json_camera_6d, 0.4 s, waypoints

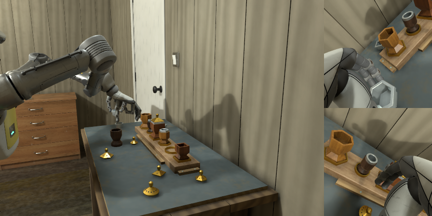R -176 52 1328, 2 98 22, 97 -7 22, 80, tips 11 2 134, 26 99 136, 7 99 135, -11 43 71. L -270 10 1560, 1 98 21, -100 3 -7, 49, tips 13 -16 134, 26 -81 136, 7 -81 136, -11 -47 60. Base. Camera 1295, -1 -98 -21
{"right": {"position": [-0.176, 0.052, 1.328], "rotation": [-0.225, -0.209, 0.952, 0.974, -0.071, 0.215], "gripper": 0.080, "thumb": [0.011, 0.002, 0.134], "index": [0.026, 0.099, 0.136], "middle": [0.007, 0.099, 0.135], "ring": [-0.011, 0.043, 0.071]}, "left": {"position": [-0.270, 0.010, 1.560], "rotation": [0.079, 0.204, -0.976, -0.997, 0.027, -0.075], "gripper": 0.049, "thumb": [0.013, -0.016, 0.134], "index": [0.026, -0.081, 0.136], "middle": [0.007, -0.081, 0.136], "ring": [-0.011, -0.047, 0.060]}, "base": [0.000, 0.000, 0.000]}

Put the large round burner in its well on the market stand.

{"right": {"position": [-0.227, 0.077, 1.302], "rotation": [-0.090, -0.206, 0.974, 0.996, -0.036, 0.085], "gripper": 0.080, "thumb": [0.011, 0.003, 0.134], "index": [0.026, 0.098, 0.136], "middle": [0.007, 0.099, 0.135], "ring": [-0.011, 0.044, 0.071]}, "left": {"position": [-0.181, -0.014, 1.520], "rotation": [0.224, 0.200, -0.954, -0.974, 0.057, -0.217], "gripper": 0.034, "thumb": [0.013, -0.026, 0.133], "index": [0.026, -0.076, 0.135], "middle": [0.007, -0.076, 0.135], "ring": [-0.011, -0.047, 0.060]}, "base": [0.000, 0.000, 0.000]}
